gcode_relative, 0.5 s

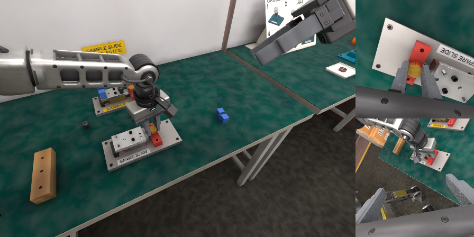R 386 -179 1152, 6 74 -67, 84 -40 -36, 110. L 470 39 872, 0 0 -100, -52 86 0, 23. Base. Camera 119 -8 1285, 68 -7 -73, -10 -100 0

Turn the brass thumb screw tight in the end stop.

T2 G91 G1 X0.0 Y-0.1 Z-0.3 A0.3 B0.3 C-60.8 S0.2
